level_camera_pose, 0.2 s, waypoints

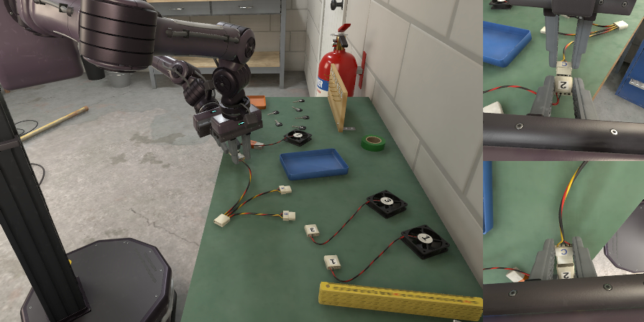R -16 452 756, 6 99 8, -88 9 -47, 22. L -42 450 805, 46 41 -79, -88 10 -46, 22. Camera 491, -2 52 85, 100 3 0
R496613439506599508412509453022 L489613451546541421412510454022

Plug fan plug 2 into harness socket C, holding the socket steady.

R496613439506599508412509453000 L490613451545541421412510454000
